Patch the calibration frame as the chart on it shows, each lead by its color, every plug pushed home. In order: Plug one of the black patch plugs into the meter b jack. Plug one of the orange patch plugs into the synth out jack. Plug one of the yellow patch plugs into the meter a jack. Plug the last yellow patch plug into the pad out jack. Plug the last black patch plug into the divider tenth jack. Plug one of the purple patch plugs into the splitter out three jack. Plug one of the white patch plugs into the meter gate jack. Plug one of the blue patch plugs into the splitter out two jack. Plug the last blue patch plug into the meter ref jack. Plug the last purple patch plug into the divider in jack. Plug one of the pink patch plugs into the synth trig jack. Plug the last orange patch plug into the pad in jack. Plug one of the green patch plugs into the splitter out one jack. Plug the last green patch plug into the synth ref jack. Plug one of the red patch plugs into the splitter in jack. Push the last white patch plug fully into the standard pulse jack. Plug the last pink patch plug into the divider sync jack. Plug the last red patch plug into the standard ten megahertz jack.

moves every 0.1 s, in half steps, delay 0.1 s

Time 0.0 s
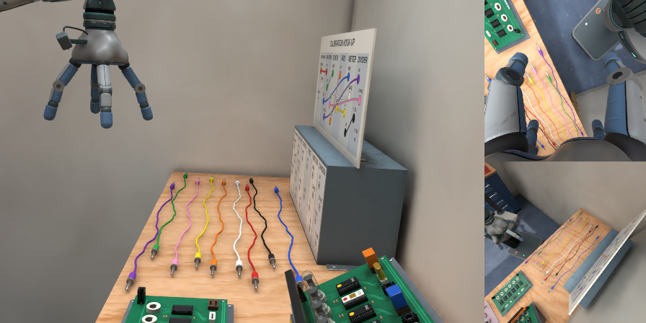C513 R433535479500600500460500592160t500407658i593500658m500593658r407500658e370494451

hold
B504500500
B513500500
B526500500
B538500500
B548500500
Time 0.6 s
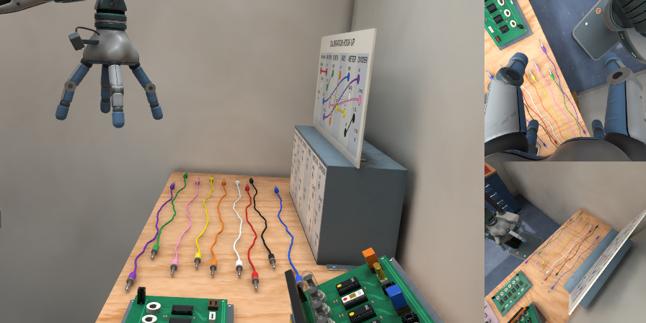C513 R440535482500600500460500592160t500407658i593500658m500593658r407500658e376494453

B556500501
B561500501
B562500501
B561500500
B556500500
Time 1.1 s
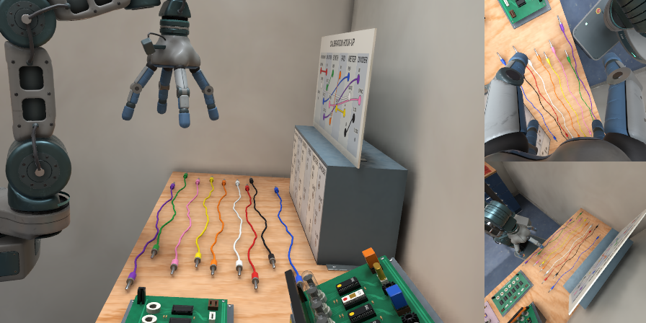C513 R469535495500600500460500592160t500407658i593500658m500593658r407500658e404494465

B549500500
B540500500
B529500500
B516500500
hold
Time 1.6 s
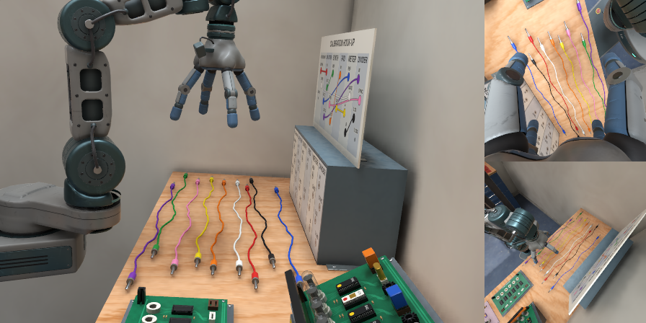C513 R490535504500600500460500592160t500407658i593500658m500593658r407500658e427494475

hold
hold
hold
R504510501501506498500t500504500i496500500m500496500r504500500
R508518502504512495500t500512500i488500500m500488500r512500500
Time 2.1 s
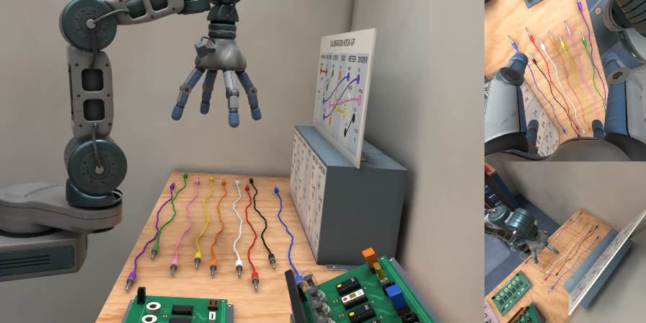C513 R490535504500600500461500592160t500407658i593500658m500593658r407500658e428494475

R515526507505514489500t500512500
R522528511510516482500t500511499i489500499m500489499r511500499
R531532514513518477500t500511499i489500499m500490499r510500499
R540534514515518471500t500512500i489500500m500489500r511500500
R547534518518516468500t500513500i488500500m500488500r512500500
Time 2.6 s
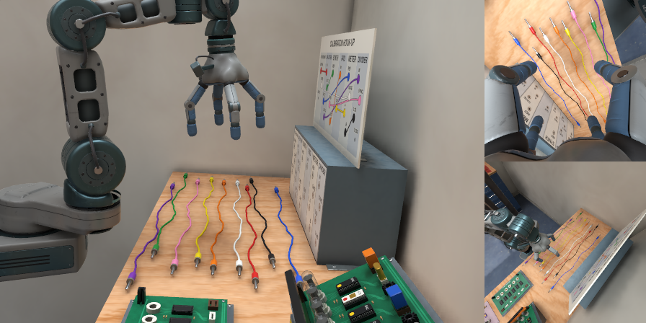C513 R496543506515599507474497597130t500426657i576500657m500576657r424500657e424494472

R547532523521516467500t500513500i488500500m500488500r512500500
R548532521521516465500t500512500i488500500m500488500r512500500
R549530519521516465500t500512500i488500500m500488500r512500500
R548528515523520467500t500512500i488500500m500488500r512500500
R547526510521524471500t500512500i488500500m500488500r512500500
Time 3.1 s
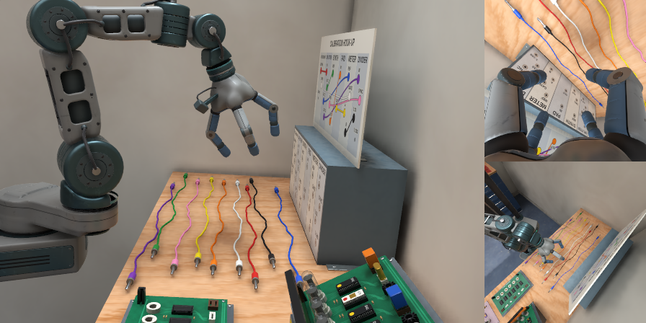C513 R509551512544588519487485598093t500446657i558500658m500558658r442500658e417495467

R543524503518530474500t500512500i488500500m500488500r512500500
R538522499513534477500t500512500i488500500m500488500r512500500
R535520494513536479500t500512500i488500500m500488500r512500500
R533520489510538482500t500512500i488500500m500488500r512500500
R529522482509540486500t500512500i488500500m500488500r512500500
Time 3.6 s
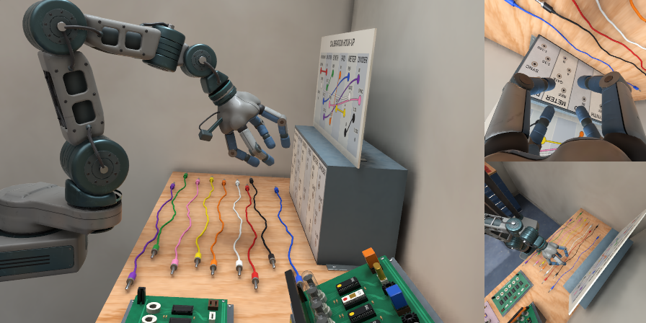C513 R521557512566573515510471595056t500465657i540500658m500540658r460500658e416496467

R525522480508540488500t500505500i488500500m500488500r512500500
R521524479507542490500t500505500i489500500m500489500r511500500
R517524478505542491500t500508497i489500496m500489496r511500496
R513526477504542493500t500503500i496500500m500496500r504500500
R511524476506542495500t500508497i487500495m500487495r513500495
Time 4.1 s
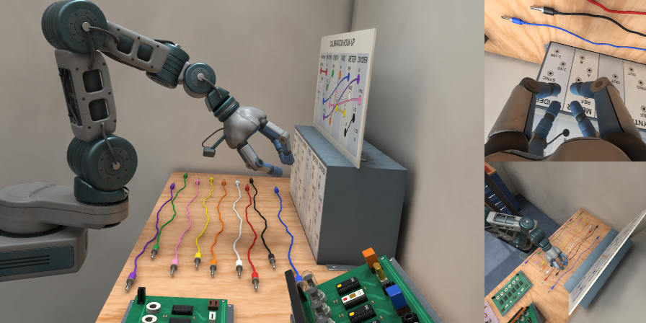C513 R527563506574566493541463584026t500478656i523500656m500524656r476500656e422495475

R508526475505544497500t500498501i501500501m500501501r499500501
R505526478505544497500
R500526479505542497500i506500503
R499526477505542497500t500498501
R499526477505542497500m500501501r499500501
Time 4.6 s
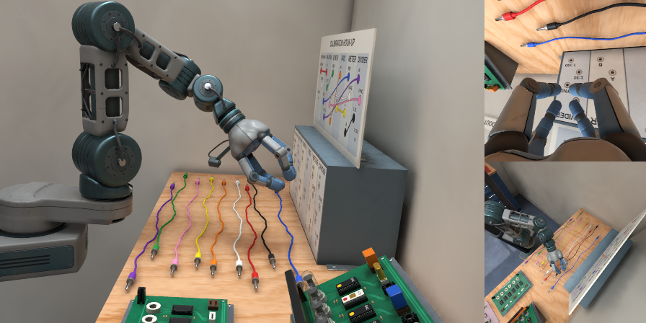C513 R528570499568566468568458560027t500477657i523500657m500523657r477500657e431494489

R498526480503542497500
R495526482503544497500
R495526482504544495500
R493526481504542495500
R493524483504542495500
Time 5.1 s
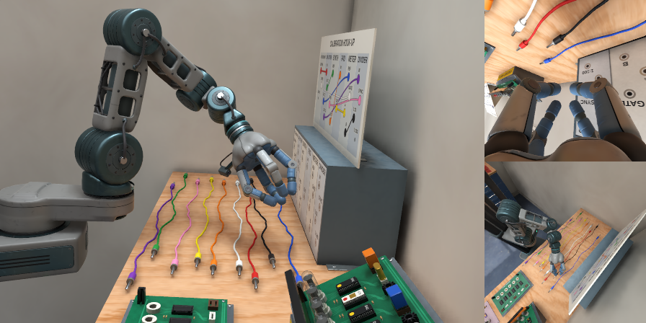C513 R527577493554565447584453528028t500476657i524500658m500524657r476500657e442495503

R490524486504542495500
R491526489504542495500
R489526488504542495500
R488526490504542495500
R490528493502540494500
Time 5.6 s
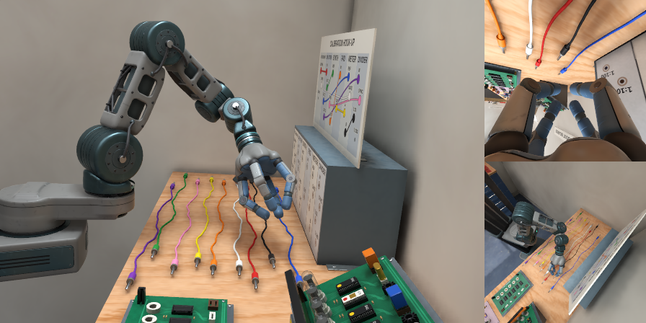C513 R524584489533566432586449493028t500476657i524500658m500524658r476500657e453500515

R491530495502540494500
R491532495501540496500
R493536496500538500500
R500540500500534500500
R508542502500528500500
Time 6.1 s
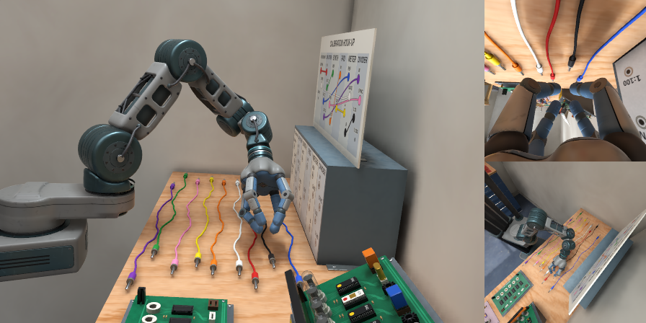C513 R521592487509566425576447463028t500476657i524500658m500524657r476500657e466509523

R515538500500516500500
R517532499
R513518500
hold
hold
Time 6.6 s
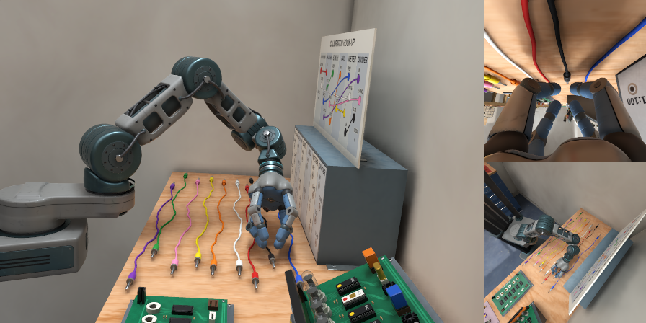C513 R524600487501565424572447455028t500476657i524500658m500524658r476500657e475518527

hold
R504518501500496500500
R506534500500494500500
R506536495500494500500
R502528492
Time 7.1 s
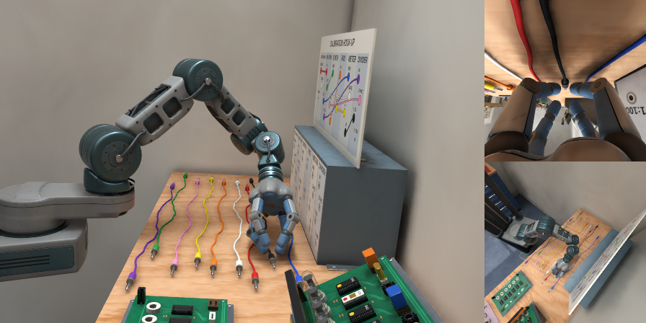C513 R524604487503565424573447457028t500476657i524500658m500524657r476500657e475519527

R500514494
hold
hold
Rt500499501i500500501m500499500r501500500
Rt500503501i496500501m500495500r505500500
R500502500t500499501i501500501
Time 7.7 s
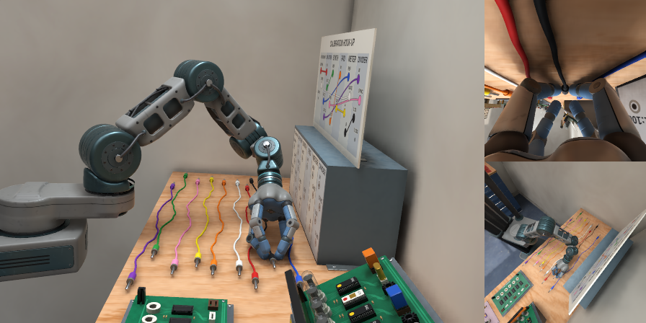C513 R525607487504565425573446458026t500478657i521500657m500523658r477500657e476520527

R501500498t500499500i499500500m500497500r503500500
Rt500506497i490500495m500491495r508500495
Rt500513494i480500490m500483490r517500490
R500500500t500515493i478500488m500481489r519500489
Rt500508496i487500493m500495497r506500497
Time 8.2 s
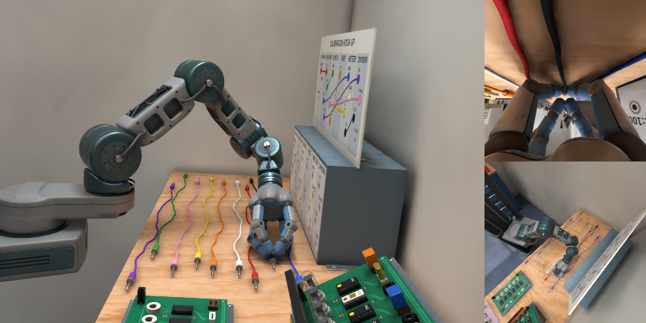C513 R525607486504566425573447458010t500481656i518500657m500510652r489500652e476520527

Rt500505497i490500495m500501500r500500501
hold
Rr501500500
hold
hold
R500496500t500507497i489500494m500497499r502500498
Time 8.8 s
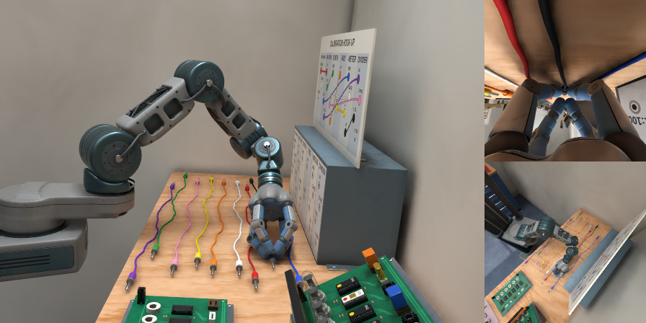C513 R525607486504566425573447458012t500480656i518500657m500512653r488500653e476520527

R500490500r503500498
R500482500
R498472501
R492460506500498500500
R484450512500492500500
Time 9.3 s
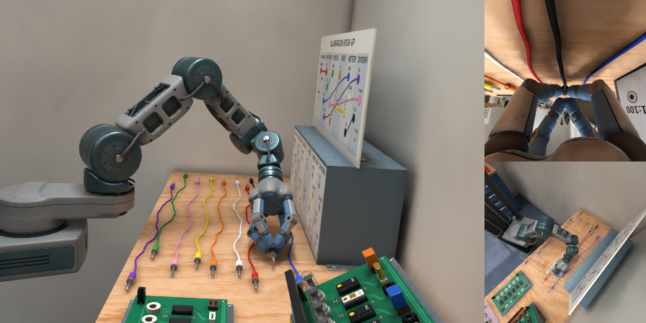C513 R524602487504566425573447458012t500480656i518500656m500511653r489500653e475518526

R481456519502478501500
R485468523502466501500
R489480524500458500500
R490486524500454500500t500509496i486500493m500495497r505500497
R492492525502452501500t500508497i488500494m500497498r503500498e445464467
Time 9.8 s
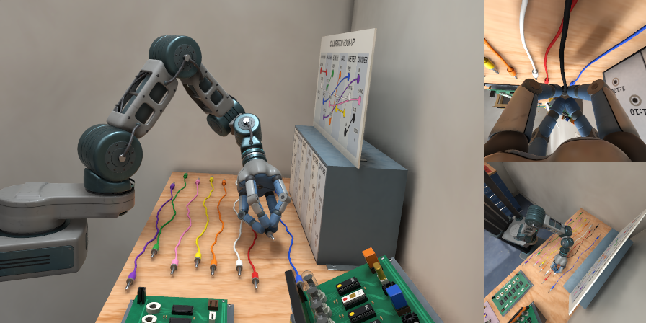C513 R521593492524566429582447478011t500480656i518500656m500511653r489500653e462507524

R495494524502452501500t500509496i486500493m500495497r505500497
R495496522499452502500t500511495i483500491m500493496r507500496
R497498524499452502500t500512494i480500489m500490494r510500494
R499502523502450501500t500511495i482500491m500492496r508500496
R500502519502450501500t500512494i481500489m500491495r509500495
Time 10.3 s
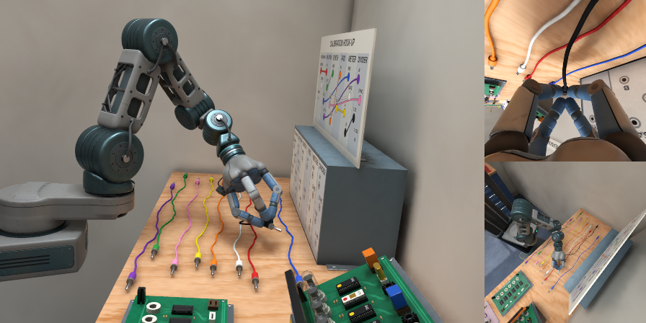C513 R521592499552567446584447516009t500481656i518500656m500510652r490500652e449499516

R502504521500452500500t500514493i478500487m500488493r512500493e473488446
R503504524500452500500t500516492i475500485m500486491r514500491e481494440
R508506521500452500500t500516491i474500484m500485490r515500490e484496437
R511508520502452501500t500516491r515500490e488496438
R514510523502452501500e493500439
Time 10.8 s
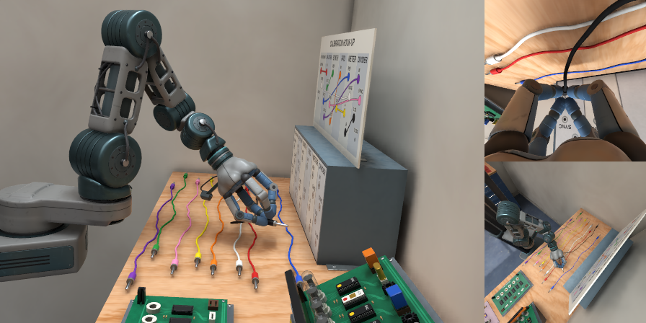C513 R522594506570567474569447550008t500482656i517500656m500509651r491500652e443496501

R518512524500454500500e500502446
R528516525499460502500e512508462
R538518526501468502500e522512477
R544518520502480501500e528516492
R541516508e529516502
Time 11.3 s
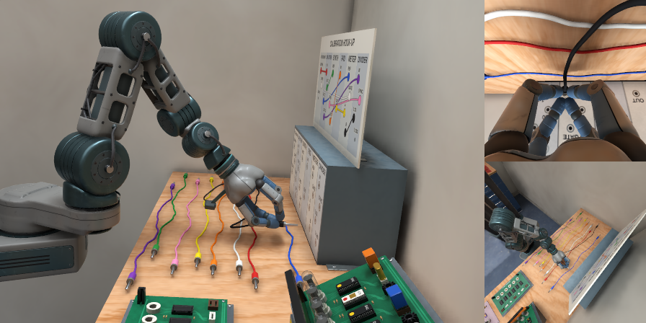C513 R529597513574567500548448571008t500482656i517500656m500509651r491500652e444497491

R527508502e520512504
R511502504t500514493i478500487m500488493r512500493
Rt500508496i486500492m500496498r504500497
R500500500t500506498i490500495m500500501r501500500
Rm500499500
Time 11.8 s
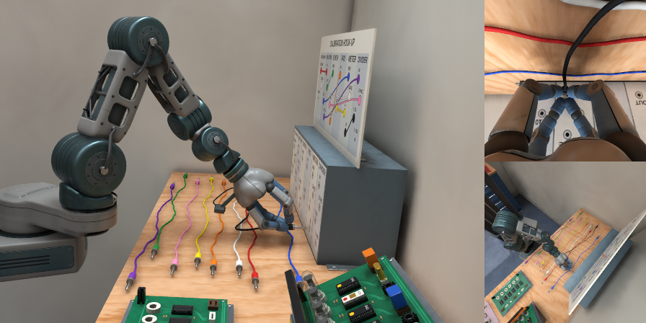C513 R534599514574567501546447571009t500481656i518500656m500510652r490500652e448500491

R500500500500498500500r502500499
R502502507500492500500
R508502509500492500500
R513500504
R516500501
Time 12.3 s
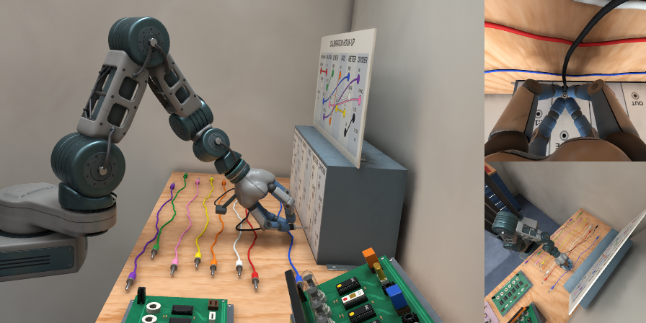C513 R535599515574567504543447573011t500481657i518500656m500511653r489500653e449500491

R516500501
R513500500
hold
hold
hold
R502500501t500511494i483500491m500492495r508500495
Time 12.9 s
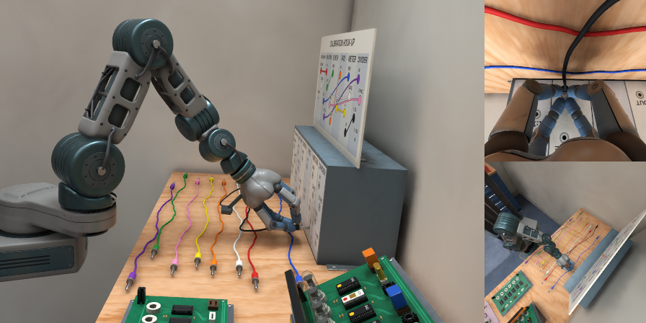C513 R538599515574567504543447573011t500481657i518500656m500511653r489500653e451501491

R506500500t500512494i481500490m500490494r510500494
R510500501501500498500t500512494i481500489
R515500500499500496500t500513493i479500488m500489493r512500493
R521500500500500492500t500516491i474500484m500485490r516500490
R523500501502500488500t500519489i470500480m500481486r519500486
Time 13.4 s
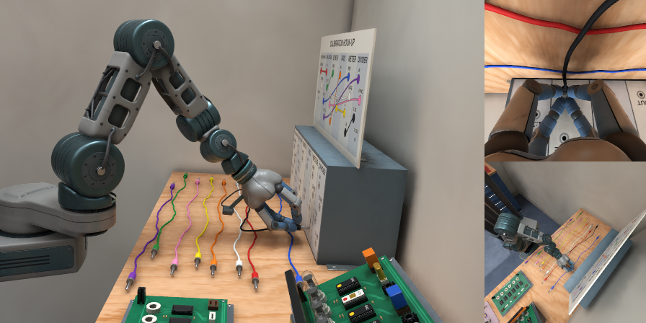C513 R539599515575566504543447573009t500481656i517500656m500509652r490500652e452501491

R521500500500500485500t500521487i467500476m500478483r523500483
R527498502500500485500t500524485i464500473m500474480r526500480
R531498501502500488500t500526483i461500469m500472476r529500476
R529500501501500490500
R521498500m500472477
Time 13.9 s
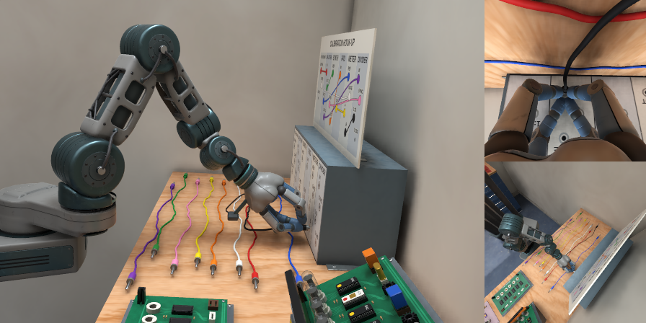C513 R543599515580560505538443573006t500483655i516500655m500508651r491500651e454503494

hold
hold
R511498499t500523486i465500474m500475481r525500480
R506498500t500511494i481500488m500491493r510500493
R502498501t500496502i502500500m500510504r490500504
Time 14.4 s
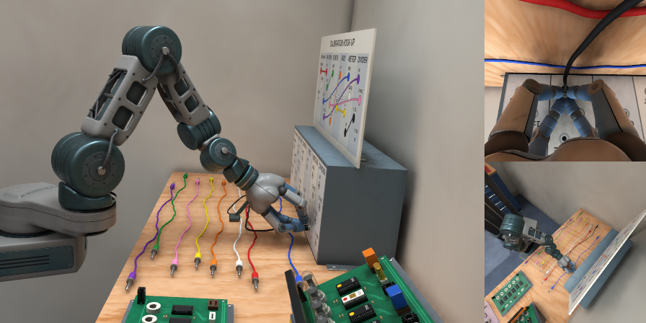C513 R543599515581558505537443573006t500483654i516500655m500508651r491500651e455504495

R498498499t500491503i509500502m500518506r483500506
R485494500t500491503i510500502
R468488501t500492502i509500502
R450478508t500497500i505500501r495500501
R436474512t500501500i500500501e447480482
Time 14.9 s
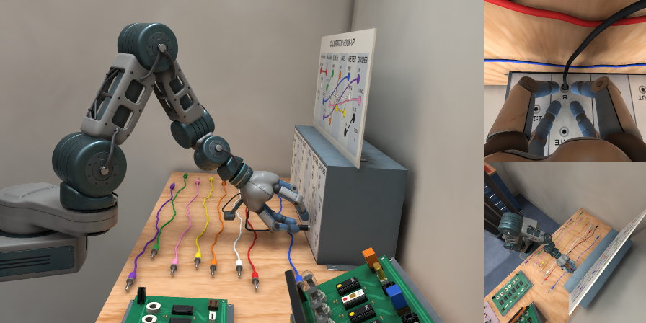C513 R539597515582557505537442573034t500472658i527500657m500526657r475500657e452502494

R422470524499498502500i499500500e436486470
R410464533501494504500e430486462
R408464554501486504500e431488458
R412468569498478506500i499500500e441490459
R419472580498468506500
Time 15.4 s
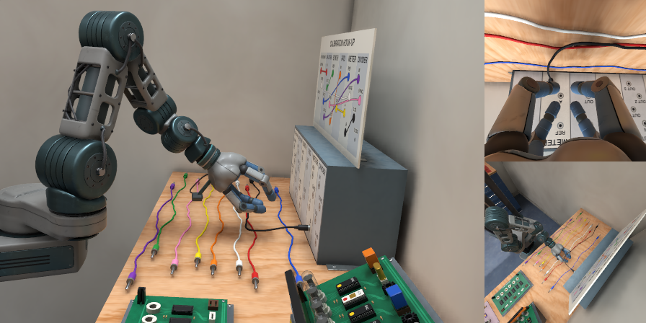C513 R517589525580559510532443575033t500474658i527500658m500526657r474500657e436498487

R430478592498460508500
R442484599498456508500
R450488602498454506500
R461492601498452506500
R469494601499450504500
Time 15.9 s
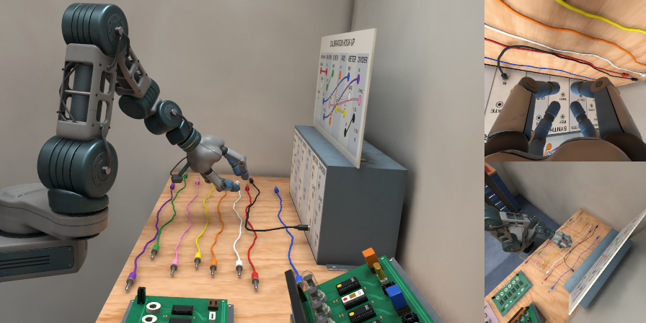C513 R500584550568564537506446584033t500474658i526500658m500526657r474500657e430496481

R474498599499450504500
R478500598499450502500
R482502599499450502500
R486506600499452502500
R490508601500452500500
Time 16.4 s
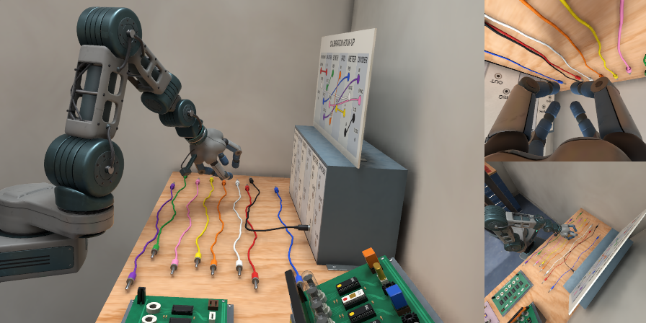C513 R494584576545566561470447579033t500474658i526500658m500526657r474500657e435496486

R494512603500450500500
R497516606500450500500
R498520610502452501500e566546572
R500526611502454501500e570556580
R503532606502460501500e567560583
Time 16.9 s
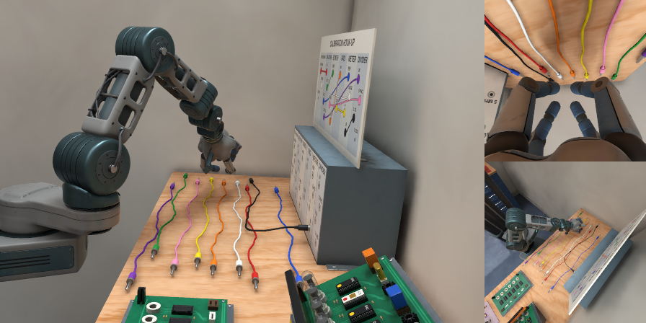C513 R491588605515566574440447560033t500474658i526500658m500526657r474500657e449504503

R505538594500470500500e555560580
R503542578500482500500
R503542551
R503538530502498501500
R502524513
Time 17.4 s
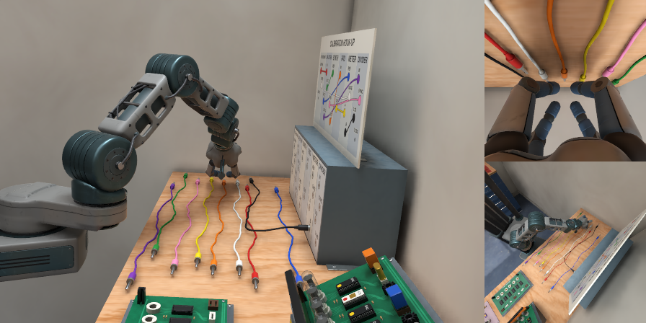C513 R491598625501566575429447547033t500474658i526500658m500526657r474500657e462517522

R501508502
hold
hold
hold
R502518507t500503499i496500498m500498499r503500499
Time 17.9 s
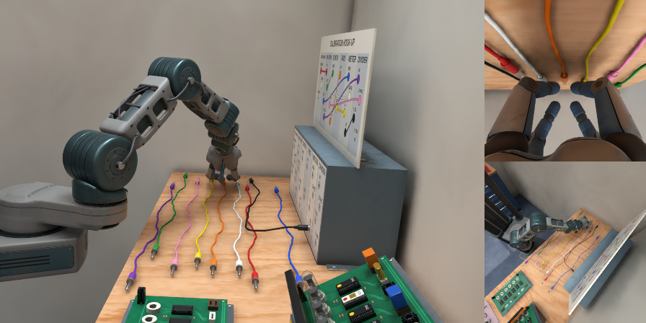C513 R491600626501566575429447547033t500474658i526500658m500526657r474500657e463519524

R502534513t500508497i488500495m500490496r511500496
R502538515t500503499i495500498m500496499r504500499
R501528511t500507497i489500496m500489496r510500496
Rt500499501i502500501m500502501r499500501
R502504501500500500500t500503499i496500499m500496499r505500499
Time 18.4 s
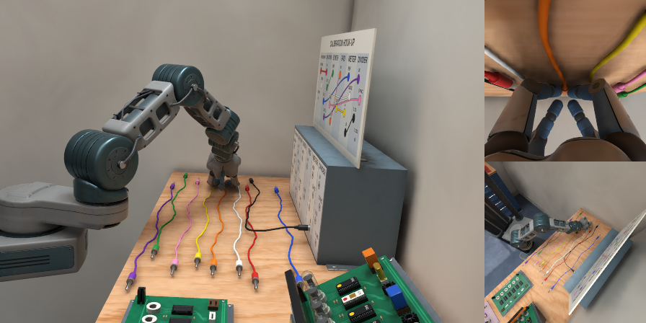C513 R491606628500566575429447547018t500480655i517500654m500518654r482500654e464523527

Rr503500499
Ri497500499m500498499r503500499
Rt500501500i500500501m500501501r499500501
Rt500504499i495500498m500497499r503500499
Rt500510496i486500493m500488494r512500494
Rt500514493i480500489m500482490r517500490
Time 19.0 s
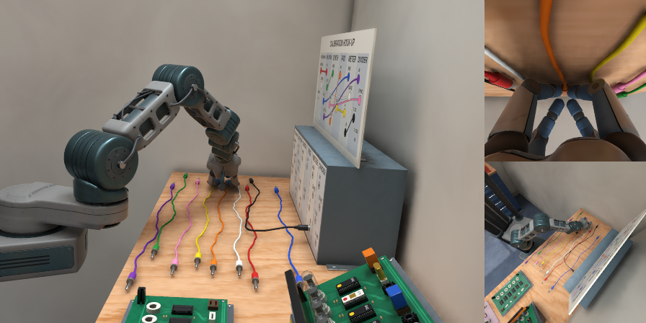C513 R492606628500566575429447547017t500480656i517500655m500517654r485500654e464523528

Rt500514493i480500489m500485491r515500491
Rt500514493m500488493
hold
hold
R500500500t500511495i483500491m500491495r509500495
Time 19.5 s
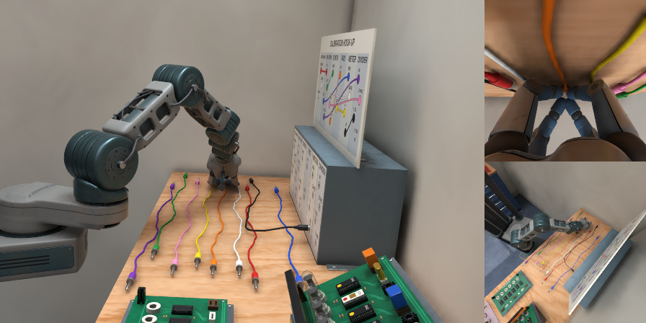C513 R492607628500566575429447547008t500483655i515500654m500510651r491500651e464523528

R500498500t500503498i494500496m500501500r499500500
Rt500494502i506500502m500512505r487500505
Rt500492502i511500503m500515506r483500506
Rt500492502i511500503
Rt500493501i511500503m500507502
R502500501i505500502
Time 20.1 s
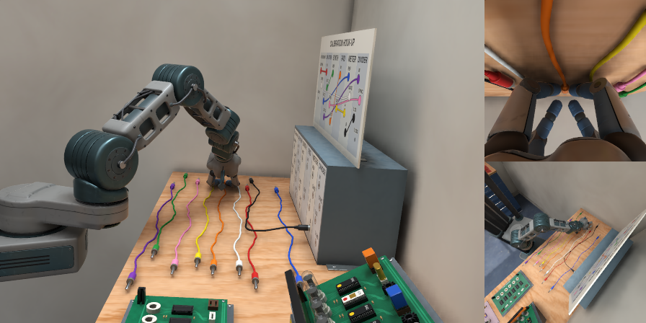C513 R492606628500566575429447547027t500477657i523500657m500523657r477500657e464523527

Rt500495501
Rt500496502
Ri503500501
Rt500499500i498500499m500497499r504500499
R500506500t500506497i488500495m500488495r512500495
R500506500500504500500t500512494i479500490m500480490r520500490
